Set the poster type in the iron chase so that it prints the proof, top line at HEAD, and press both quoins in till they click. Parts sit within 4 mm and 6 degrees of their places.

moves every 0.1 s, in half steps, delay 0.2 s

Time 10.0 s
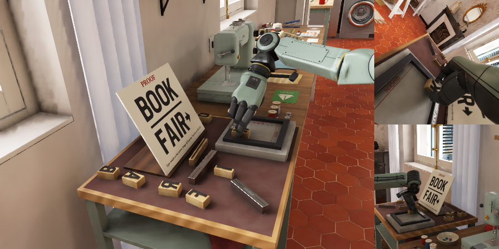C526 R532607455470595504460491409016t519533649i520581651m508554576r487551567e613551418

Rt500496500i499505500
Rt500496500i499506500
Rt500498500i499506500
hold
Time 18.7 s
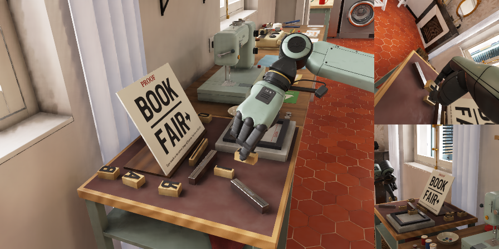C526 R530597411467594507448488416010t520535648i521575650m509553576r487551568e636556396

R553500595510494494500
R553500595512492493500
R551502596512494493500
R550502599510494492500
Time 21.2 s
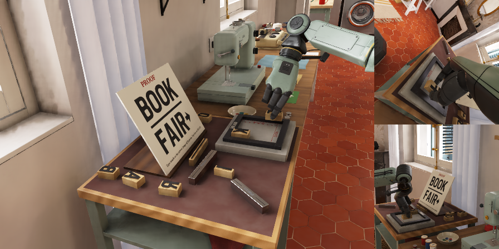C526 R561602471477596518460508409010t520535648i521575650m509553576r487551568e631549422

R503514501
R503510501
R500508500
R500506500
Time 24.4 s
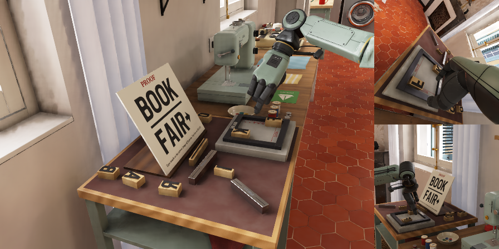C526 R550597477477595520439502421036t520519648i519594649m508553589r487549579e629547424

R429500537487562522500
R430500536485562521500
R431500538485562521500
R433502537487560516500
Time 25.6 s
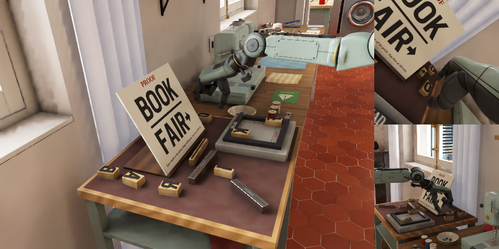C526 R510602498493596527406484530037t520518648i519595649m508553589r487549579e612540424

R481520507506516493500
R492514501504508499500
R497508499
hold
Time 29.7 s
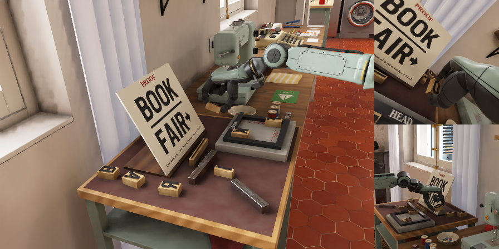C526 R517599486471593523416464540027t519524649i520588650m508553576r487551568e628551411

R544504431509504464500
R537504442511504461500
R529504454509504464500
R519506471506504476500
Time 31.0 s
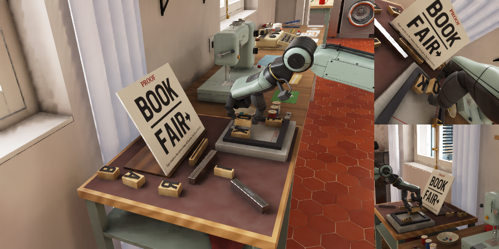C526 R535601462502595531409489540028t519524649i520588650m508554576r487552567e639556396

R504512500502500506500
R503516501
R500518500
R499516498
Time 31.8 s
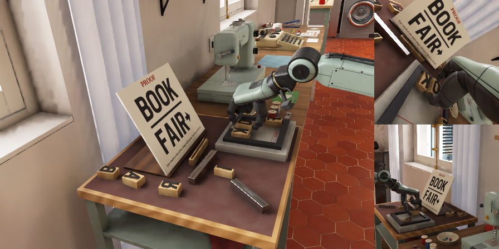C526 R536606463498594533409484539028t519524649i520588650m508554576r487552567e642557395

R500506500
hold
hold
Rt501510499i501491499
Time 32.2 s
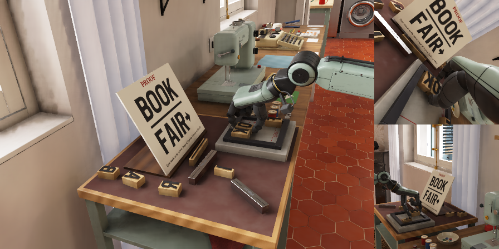C526 R536607462498594533409484539028t519524649i520588650m508554576r487552567e642557395

Rt500503500i500497500
Rt500499500i500501500
hold
Rt500499500i500501500
hold
Rt500497500i500503500
Rt500497500i500504500
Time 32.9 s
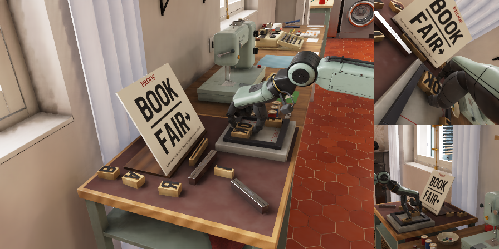C526 R536608462498594533409484539031t519522649i520590650m508554576r487552567e642557395

Rt500497500m500500501r500499501
Ri500501500m500499506r500498506
R500498500m500499506
R500486500m500499505r500499505
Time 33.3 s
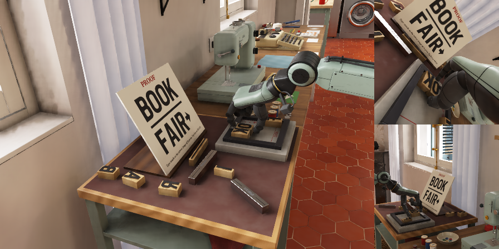C526 R536608462498594533409484539035t519519649i520594650m508554576r487551568e642557395

R500474500m500499505r500499504
R500470500m500499506r500499505
R500470500m500500505r500499504
R500482500m500500504r500500503
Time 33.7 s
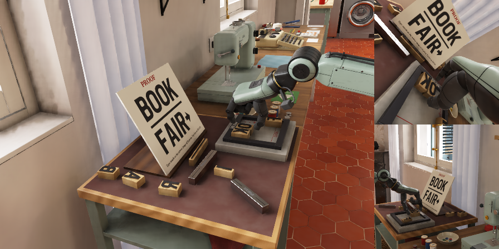C526 R536604462498594533409484539035t519519649i520594650m508552584r487549575e642557395

Rr500500502
hold
hold
R488488485499492503500t501504500i500496500
R476480471495482504500t501505500i500495500
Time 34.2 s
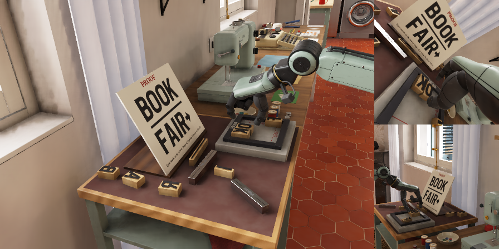C526 R536601462498594533409484539035t519519649i520594650m508552589r487548579e642557395

R464484458492470512500i500495500
R457490450488460518500t500505500i500495500
R455494447488456520500t500502500i500497500
R451498446492452518500t500506499i500493499m500500498r500500499
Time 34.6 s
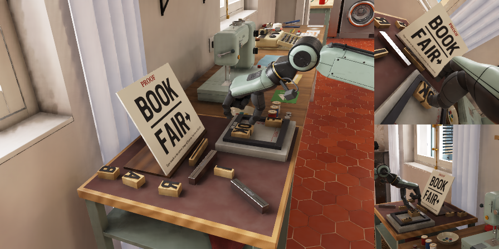C526 R531598456490595529406481527029t520523649i520589650m508552589r487548579e642557395

R447500441495446515500t500501500i500499500m500500501r500500501
R437500433503440507500
R429500425511434500500r500500501
R426500422516430496500
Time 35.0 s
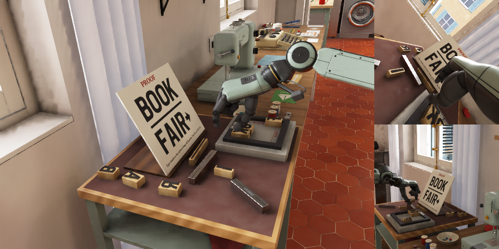C526 R519597443470594516405471493021t520528648i520584650m508552588r487548579e639556397

R426500422517428495500
R427500419519430495500
R426500417522434496500
R426510417527438498500
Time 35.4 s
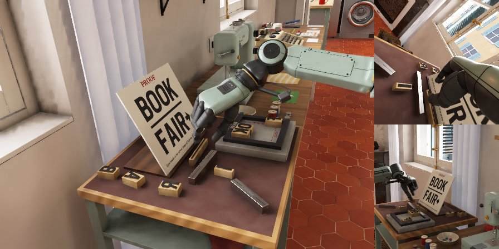C526 R503597426465593511421477444024t520526649i520586650m508552590r487548580e622551404

R432522421528442500500
R446534435524456501500
R463536455516470502500
R482530475508482503500
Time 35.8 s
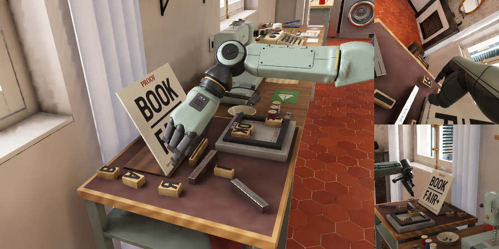C526 R488600408462592512456493411024t520526649i520586650m508552590r487548580e600539405

R492518490503490503500
R497512497
hold
hold
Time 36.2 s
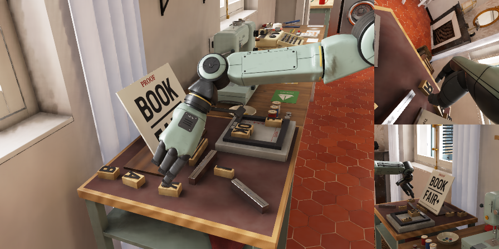C526 R482606401458590513471500404024t520526649i520586650m508552590r487548580e592533404

hold
hold
R500510500
R499518498
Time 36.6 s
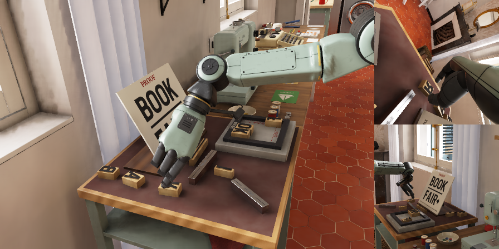C526 R482607401458590513471500404024t520526649i520586650m508552590r487548580e591533404

R499520498
R500522500499500498500
R500520500
R500514500
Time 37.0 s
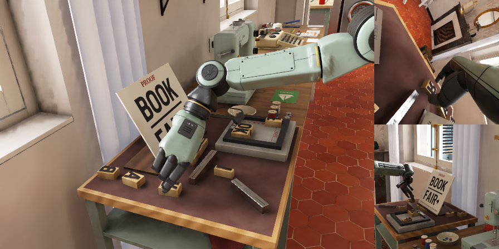C526 R482611401458590513471500404024t520526649i520586650m508552590r487548580e590531404

R500508500
R500504500
R500502500
hold
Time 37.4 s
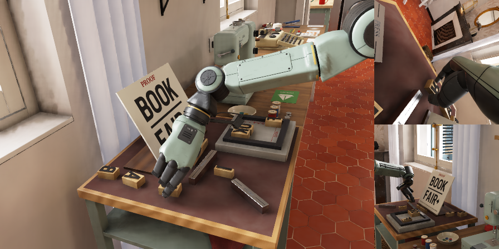C526 R482614401458590513471500404024t520526649i520586650m508552590r487548580e587529404

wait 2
Rt500505500i500496500
Rt500506500i500494500
Rt500506500
Rt500505500i501494500
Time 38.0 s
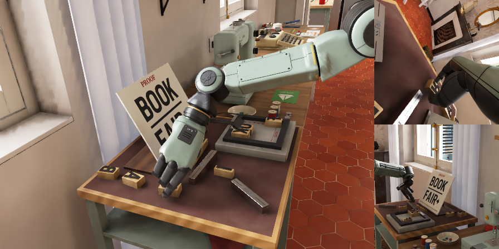C526 R482614401458590513471500404020t520529649i520584650m508552590r487548580e587529405

Rt500505500i501494500
Rt500501500i500499500
Rt500505498i500495498m500500499r500500499
Rt500510497i501490497m500500496r500500496
Rt501513496i502487496
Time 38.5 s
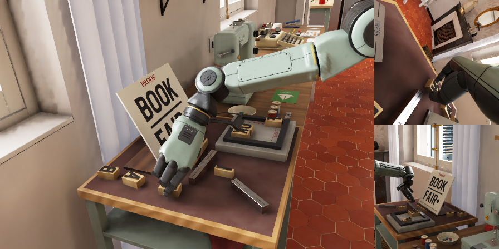C526 R482614401458590513471500404013t520533649i520579651m508552590r487548580e587529405

Ri502488497m500500496r500500496
R500488500m500500496r500500497
R500468500i502488497m500500496r500500497
R509454507m500500496r500500497
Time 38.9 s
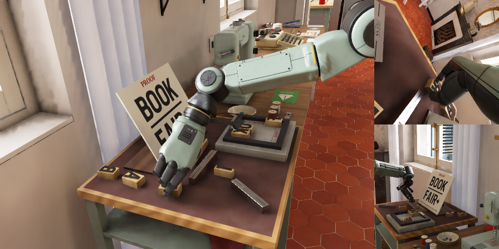C526 R482614401458590513471500404012t520534648i521578650m508552586r487548576e587529405

R527446519497502499500m500500496r500501497
R542448531495502498500
R561458545491502495500m500500496r500501497
R577472558490502491500
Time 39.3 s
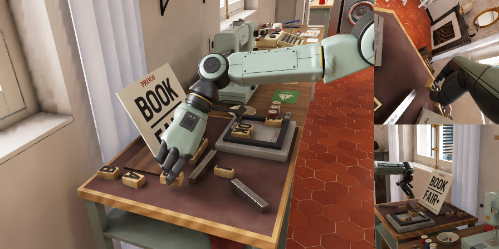C526 R484605403459590512471500404012t520534648i521578650m508552581r487549572e594535404

R586488561492502490500
R589498562497504493500m500502498r500501498
R589502562500504494500
R589500562502504495500
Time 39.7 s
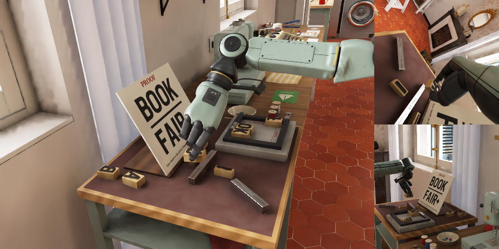C526 R500598414463593508469495405012t520534648i521578650m508552577r487550569e606542408

R589502562502506495500
R589502562504506494500
R591502561506504498500
R591502561505504502500
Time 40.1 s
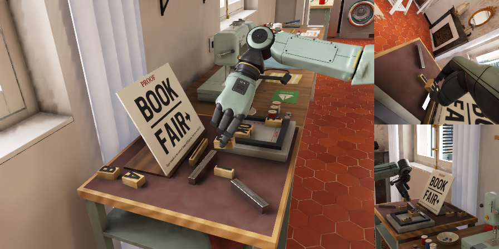C526 R520598428466593510465497406013t520534648i521578650m508554575r487551567e619548409

R593504560507504506500
R587504558506504509500
R576504550503504507500
R556506538502502506500t502512498r500501500
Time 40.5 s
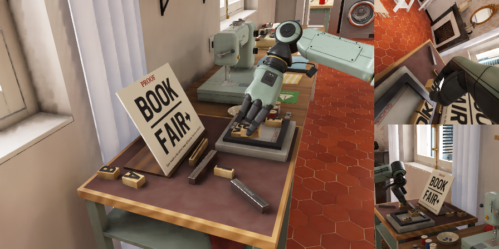C526 R539598442464592515462500407013t520535648i521578650m508554575r487551567e632553408

R533510524
R518512512
R507508506
hold
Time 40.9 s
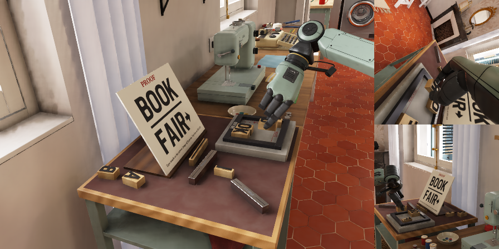C526 R552599451459590517461499408013t520534649i521578650m508554575r487551567e639555407

R500500500
hold
hold
R500506500502502499500
R498514501
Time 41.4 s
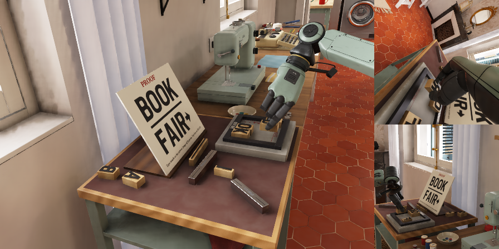C526 R553600452460590517461500408013t520534649i521578650m508554575r487552567e639555407

R498518501
R500520500
R502520499501500502500
R500518500
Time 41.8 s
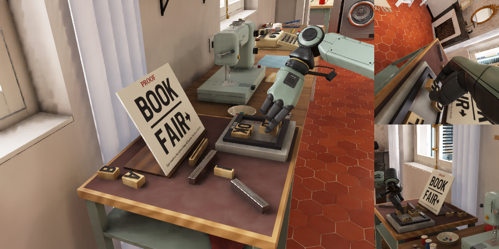C526 R553603452460590518460500408013t520534649i521578650m508554575r487552567e639555407

R500514500
R502510499
R502508499
R500506500
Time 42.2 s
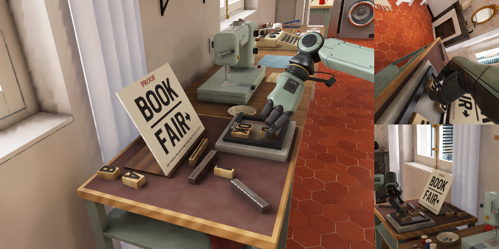C526 R553607452460590518460500408013t520534649i521578650m508554575r487552567e640555407

hold
hold
Rt501506499i500494499
Rt501500500i500499500
Rt500499500i500501500
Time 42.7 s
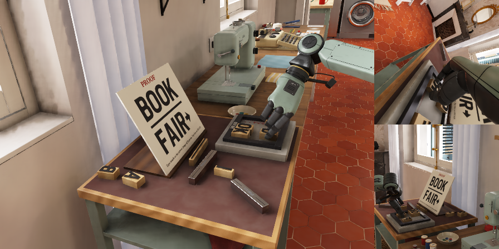C526 R553608452460590518460500408013t520534649i521578650m508554575r487552567e640555406

hold
Rt500499500i500501500
Ri500501500
Rt500495500i500505500m500500501r500500501
Rt500495500m500499506r500498505
Ri499503500m500499507r500497508
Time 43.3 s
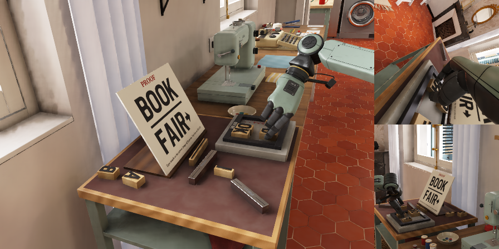C526 R553608452460590518460500408016t520532649i520581650m508554575r487552567e640555406

Rm500500507r500497508
R500492500m499500507r500499506
R500478500m499500503r500500504
R500470500m500500503
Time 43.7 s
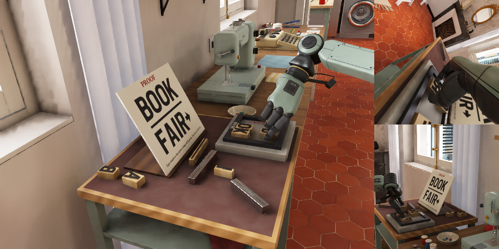C526 R553608452460590518460500408022t520528649i520585650m508553582r487548575e640555406

R500470500m500500502
R500478500m500499504r500500501
R500490500m500500502
Rm500500502
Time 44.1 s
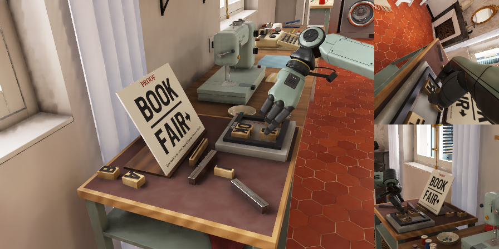C526 R553602452460590518460501408023t520527649i520585650m508553587r487548579e640555407

hold
hold
R487490488493510498500t500497500i500502500
R471480477485522495500t500494500i500506500
R458480465480536493500t500491500i500509500
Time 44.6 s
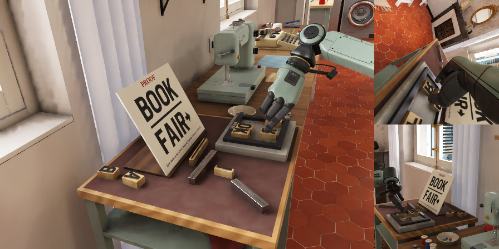C526 R553601452460590518460500408022t520527649i520585650m508552590r487548580e640555407

R451486457476548494500
R447494452477556501500
R448498450478562509500
R450498451477562513500
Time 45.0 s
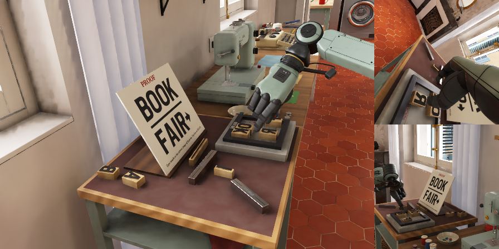C526 R545597445469594514437491423035t520519649i520593650m508553590r487548580e639555404

R454498454477560513500
R459500460481554512500
R463502467483548511500
R466502468482544509500
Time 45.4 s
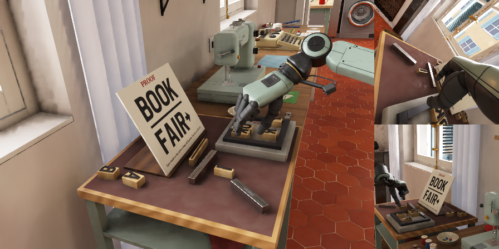C526 R534597434470595512411476462036t520518649i520594650m508553590r487548580e646558394

R467506470478542504500
R468508474474538500500
R466510475468536495500
R465516477460536486500
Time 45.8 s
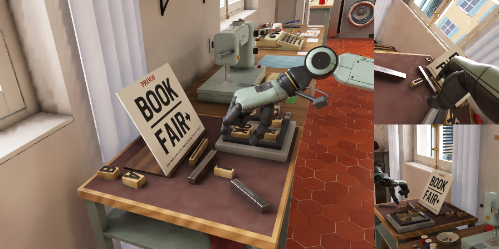C526 R526598426470595508405470499036t520518649i520594650m508553590r487548580e650558390

R466524479455532479500
R469526482461528479500
R476524484470522479500
R485518489482514488500
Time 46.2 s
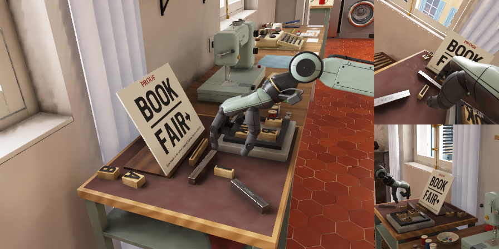C526 R519602420479597487406484532036t520518649i520594650m508553590r487548580e641557393

R493514494493508494500
R499510496
hold
R500502500500500500500
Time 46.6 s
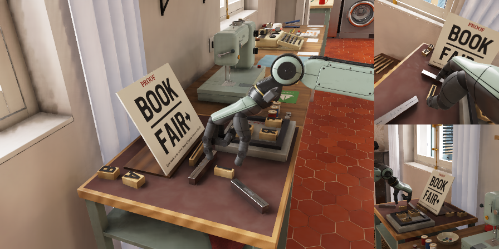C526 R515606417487596474410500544036t520518649i520594650m508553590r487548580e633555395

hold
hold
hold
R501508502
R499516503501500502500
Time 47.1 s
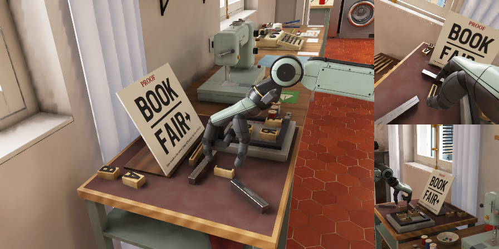C526 R515607417487596474410500545036t520518649i520594650m508553590r487548580e633555395

R499520503
R501522502
R502520499
R500514500
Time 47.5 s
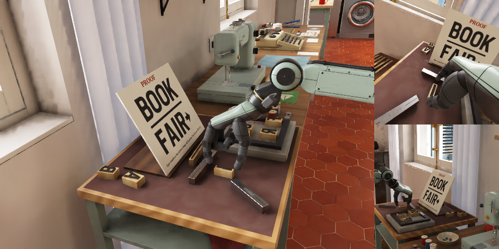C526 R515610417487596474410500544036t520518649i520594650m508553590r487548580e633555395

R500510500
hold
R500502500
hold
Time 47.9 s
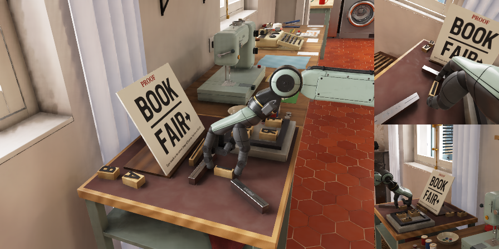C526 R515613417487596474410500545036t520518649i520594650m508553590r487548580e633555395

hold
hold
Rt500506500i500496500
Rt500508500i500495500
Ri500495500
